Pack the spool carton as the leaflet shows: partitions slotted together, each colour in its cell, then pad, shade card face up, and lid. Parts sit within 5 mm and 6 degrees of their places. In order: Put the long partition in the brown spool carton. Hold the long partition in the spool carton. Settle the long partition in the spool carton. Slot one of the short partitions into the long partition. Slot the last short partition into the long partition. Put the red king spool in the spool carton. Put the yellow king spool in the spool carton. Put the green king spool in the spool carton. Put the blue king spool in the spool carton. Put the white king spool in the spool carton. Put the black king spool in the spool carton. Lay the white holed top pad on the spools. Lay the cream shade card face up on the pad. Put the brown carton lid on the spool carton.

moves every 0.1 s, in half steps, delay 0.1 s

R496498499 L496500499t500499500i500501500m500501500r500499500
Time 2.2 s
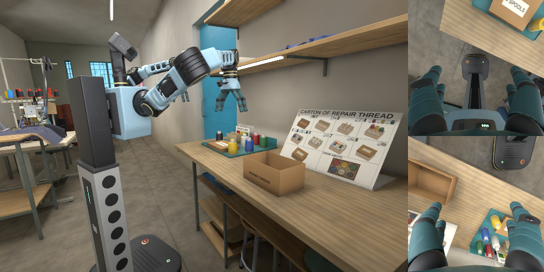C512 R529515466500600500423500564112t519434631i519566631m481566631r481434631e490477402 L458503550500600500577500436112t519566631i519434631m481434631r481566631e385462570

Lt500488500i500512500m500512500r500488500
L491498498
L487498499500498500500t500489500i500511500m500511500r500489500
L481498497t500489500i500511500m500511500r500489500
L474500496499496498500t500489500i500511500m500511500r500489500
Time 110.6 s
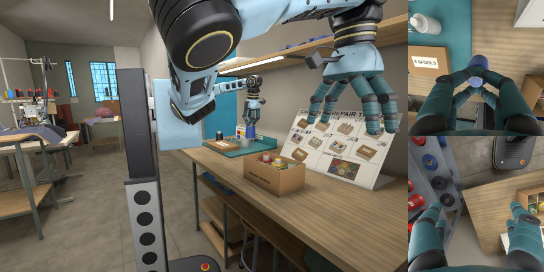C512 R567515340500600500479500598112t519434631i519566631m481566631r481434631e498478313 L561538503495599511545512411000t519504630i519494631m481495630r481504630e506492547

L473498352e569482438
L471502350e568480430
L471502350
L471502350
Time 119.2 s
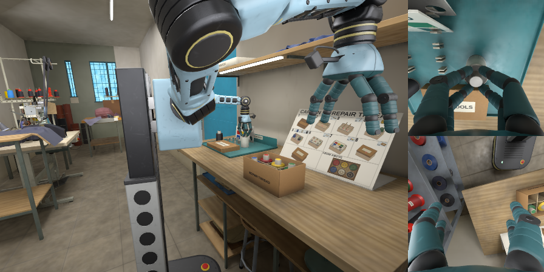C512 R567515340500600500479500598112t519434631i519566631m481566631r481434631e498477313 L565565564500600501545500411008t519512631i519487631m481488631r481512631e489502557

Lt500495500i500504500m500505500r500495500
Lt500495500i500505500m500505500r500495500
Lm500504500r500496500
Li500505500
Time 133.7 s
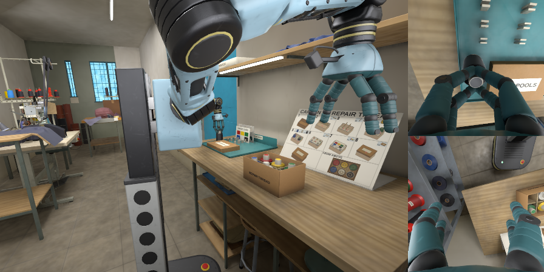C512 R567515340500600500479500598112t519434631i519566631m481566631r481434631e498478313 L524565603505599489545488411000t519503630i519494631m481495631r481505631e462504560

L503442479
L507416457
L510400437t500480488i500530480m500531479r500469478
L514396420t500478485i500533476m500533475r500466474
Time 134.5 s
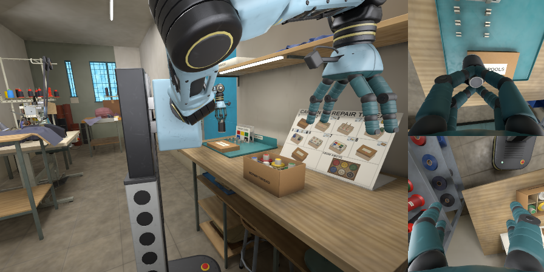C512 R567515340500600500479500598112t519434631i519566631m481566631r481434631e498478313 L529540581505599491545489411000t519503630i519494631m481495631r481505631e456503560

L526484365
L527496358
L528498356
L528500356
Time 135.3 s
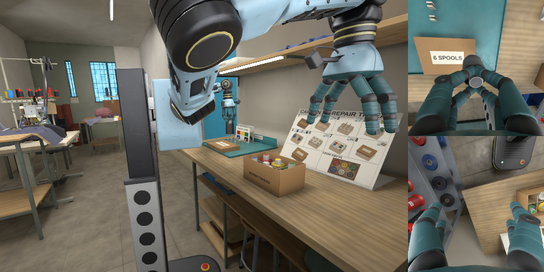C512 R567515340500600500479500598112t519434631i519566631m481566631r481434631e498478313 L538538536505599491545490411000t519503630i519494631m481495631r481505631e463501560

L528496356
L526496357
L526496357
L526498357e601456475
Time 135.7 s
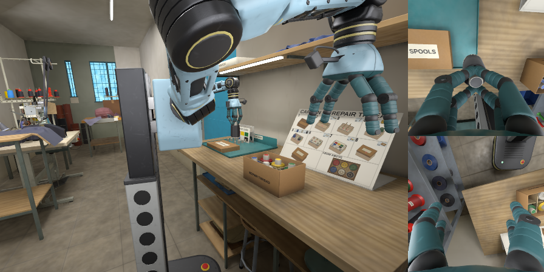C512 R567515340500600500479500598112t519434631i519566631m481566631r481434631e498478313 L542538515505599491545490411000t519503630i519494631m481495631r481505631e473496560

L526498357e605452466
L526500357
L526500357
L526500357
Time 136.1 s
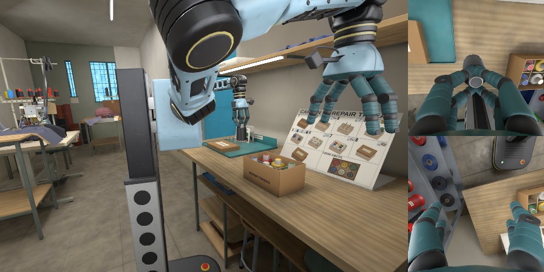C512 R567515340500600500479500598112t519434631i519566631m481566631r481434631e498478313 L548538489505599491545490411000t519503630i519494631m481495631r481505631e495487552

L526502357
L526502357e603470413
L526500357e596472402
L524500357e588476394
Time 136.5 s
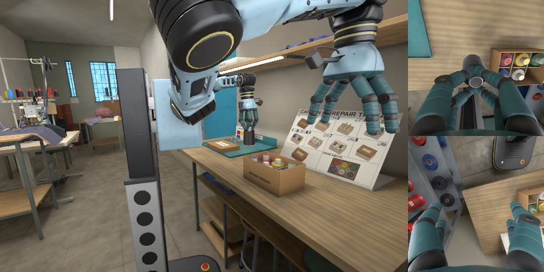C512 R567515340500600500479500598112t519434631i519566631m481566631r481434631e498478313 L552538466504599491545490411000t519503630i519494631m481495631r481505631e513482538

L526500357e580482388
L524502357
L527502358
L525502359
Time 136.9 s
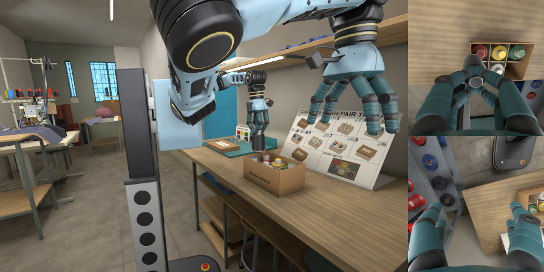C512 R567515340500600500479500598112t519434631i519566631m481566631r481434631e498478313 L556538445504599491545490411000t519503630i519494631m481495631r481505631e523480524

L527500358
L525500359
L524500363
L518500388
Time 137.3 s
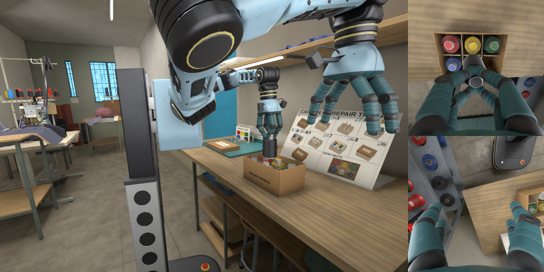C512 R567515340500600500479500598112t519434631i519566631m481566631r481434631e498478313 L561539419504599491545490411000t519503630i519494631m481495631r481505631e532481496

L513500416
L506500453
hold
hold
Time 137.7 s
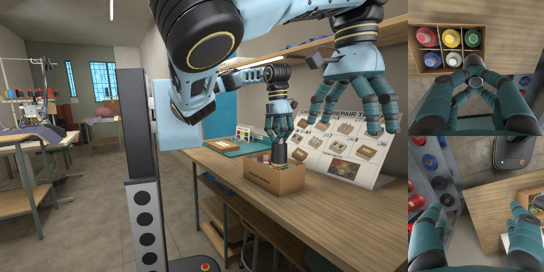C512 R567515340500600500479500598112t519434631i519566631m481566631r481434631e498478313 L563539408504599490545489411000t519503630i519494631m481495631r481505631e532482485

hold
hold
hold
L498508501
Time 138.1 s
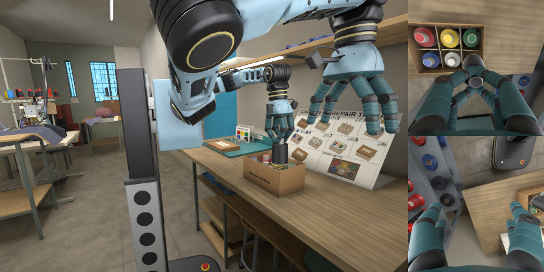C512 R567515340500600500479500598112t519434631i519566631m481566631r481434631e498478313 L563539408505599490545489411000t519503630i519494631m481495631r481505631e532482485

L498522501
L496544501
L496562501
L497574503
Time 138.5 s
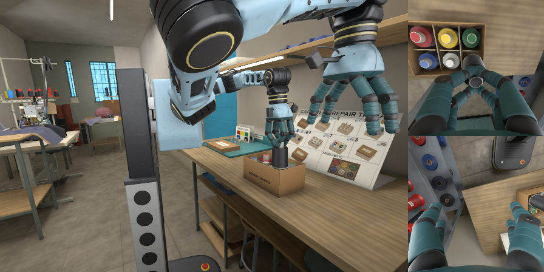C512 R567515340500600500479500598112t519434631i519566631m481566631r481434631e498478313 L563545408505599490545489411000t519503630i519494631m481495631r481505631e533485485

L498578501
L499580502
L496576501
L496564501
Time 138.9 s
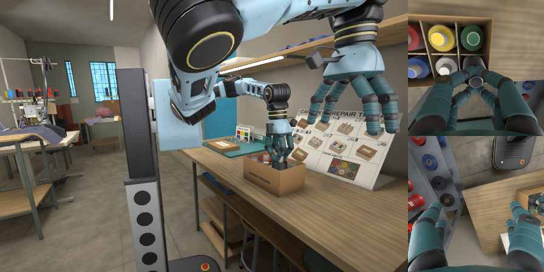C512 R567515340500600500479500598112t519434631i519566631m481566631r481434631e498478313 L563557408504599490545489411000t519503630i519494631m481495631r481505631e534489485

L496550501
L497534503
L496520501
hold
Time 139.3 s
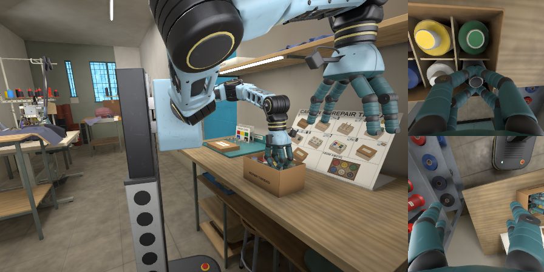C512 R567515340500600500479500598112t519434631i519566631m481566631r481434631e498478313 L563565408505599490545489411000t519503630i519494631m481495631r481505631e535494484

L498502501t499476484
L499500502t499483490i500528482m500528481r500472481
Lt500496497i500511494m500510494r500490494
Lt500506501i500498500m500496500r500504500
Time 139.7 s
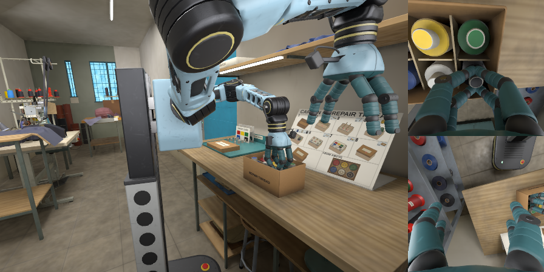C512 R567515340500600500479500598112t519434631i519566631m481566631r481434631e498478313 L563566408505599490545489411000t519504630i519494631m481495631r481505631e535494484

Lt500507501i500496500m500495500r500506500
hold
Lr500503500
Li500498501m500497501
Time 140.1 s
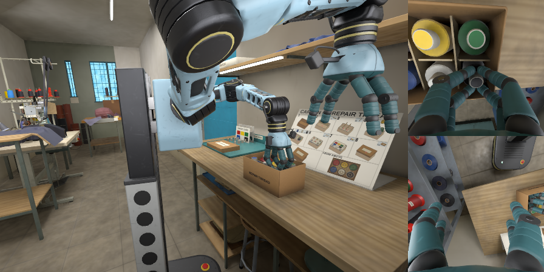C512 R567515340500600500479500598112t519434631i519566631m481566631r481434631e498478313 L563566408505599490545489411003t519510631i519491630m481491631r481510631e535494484

hold
Li500498501
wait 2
L497492503501502502500t500502500i500496501m500495501r500502500
L497480503i500495501
L499456502i500496500m500496500
L499438502i500499500m500500499
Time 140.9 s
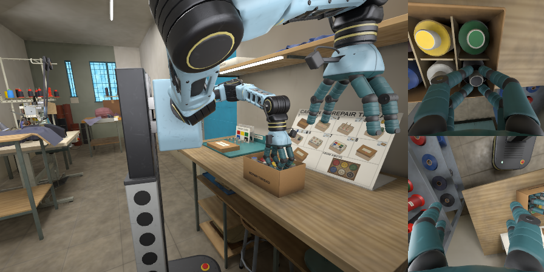C512 R567515340500600500479500598112t519434631i519566631m481566631r481434631e498478313 L563564408504599490544489411009t519512631i519487632m481486632r481512631e535494484

L496446501
L496468501i500501500
Lm500501500
hold
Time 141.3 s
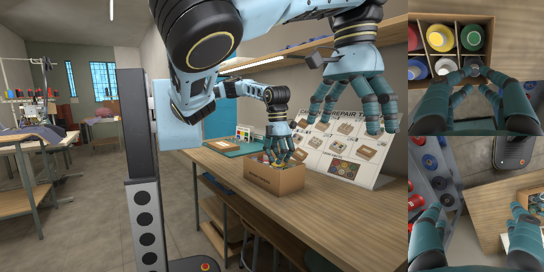C512 R567515340500600500479500598112t519434631i519566631m481566631r481434631e498478313 L563557408504599490544489411010t519513631i519487631m481487631r481512631e534490485

Li500501500
hold
B499502499
B497507495
B494515490
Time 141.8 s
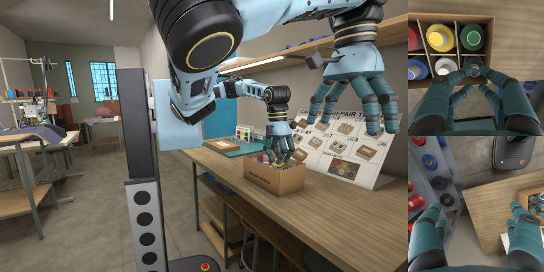C512 R567515340500600500480500598112t519434631i519566631m481566631r481434631e497478313 L563557408504599490544489411009t519513631i519487631m481487631r481512631e534490485

L495498505500500500500 B490523485
B486531480
B483539475
B481546471
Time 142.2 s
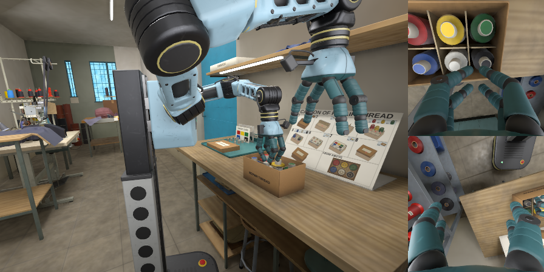C512 R554515345500600500485500599112t519434631i519566631m481566631r481434631e482478323 L554557413503599490539490408009t519513631i519488631m481487631r481512631e529490492

B479552467
B477557463
B475562460
L497498503 B473565458
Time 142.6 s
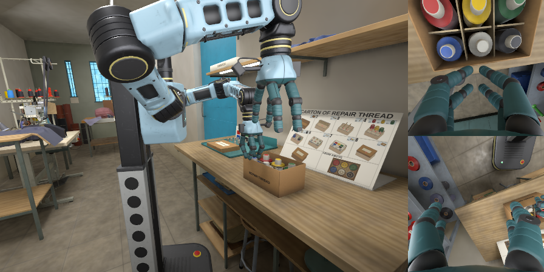C512 R531515357500600500495500600112t519434631i519566631m481566631r481434631e458478342 L538557425502599490529490405009t519513631i519488631m481487631r481512631e522490505

B472568457
B472569456
B472570456
B473569456
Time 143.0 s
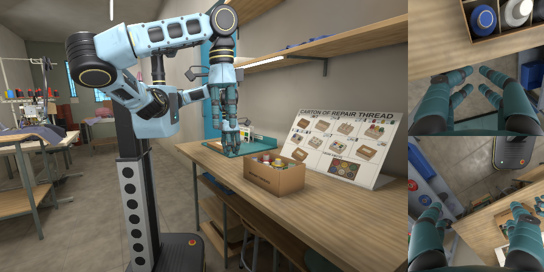C512 R508515372500600500506500600112t519434631i519566631m481566631r481434631e437478362 L522556439501599489519490402009t519513631i519488631m481487631r481512631e516490518

B473567457
B474564458
B475561461
B477556464
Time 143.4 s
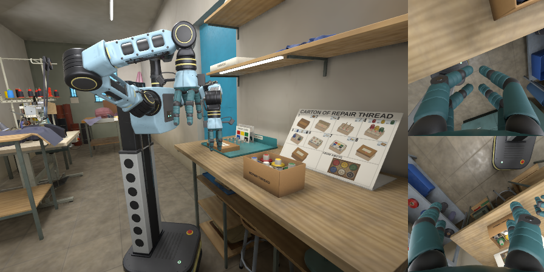C512 R482515394500600500520500598112t519434631i519566631m481566631r481434631e408478397 L506556458499599489505490401009t519513631i519488631m481487631r481512631e509490540

B479551468
B482544472
B485537476
B488529481
